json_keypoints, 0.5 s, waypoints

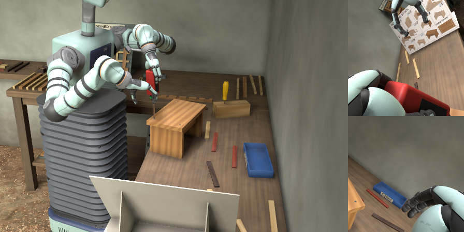R 513 -351 333, 1 37 -93, 91 39 16, 53, tips 13 7 105, 18 72 106, 4 72 105. L 454 -144 341, 6 7 -100, -78 63 -1, 30, tips 31 -17 103, 14 -62 105, 3 -57 103. Base. Camera 1138 -1584 893, -35 84 -41, 92 39 2
{"right": {"points": [512.0, -395.5, 445.0, 480.1, -365.4, 327.6, 546.1, -337.4, 339.3], "thumb": [12.7, 6.8, 104.7], "index": [17.8, 72.1, 105.8], "middle": [3.6, 72.1, 105.2]}, "left": {"points": [445.9, -152.8, 460.0, 434.1, -128.7, 340.4, 473.0, -160.2, 340.7], "thumb": [31.4, -16.9, 102.8], "index": [13.8, -62.5, 104.6], "middle": [2.9, -56.7, 103.0]}, "base": [0.0, 0.0, 0.000]}

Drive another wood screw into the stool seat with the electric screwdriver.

{"right": {"points": [513.5, -395.8, 444.3, 481.2, -365.8, 326.9, 547.5, -337.6, 338.5], "thumb": [12.4, 6.5, 104.5], "middle": [3.9, 72.8, 105.4]}, "left": {"points": [447.3, -154.0, 447.9, 441.8, -133.2, 328.5, 468.8, -155.7, 328.5], "thumb": [18.4, -47.1, 93.5], "index": [15.9, -42.2, 99.5], "middle": [3.3, -51.4, 101.4]}}
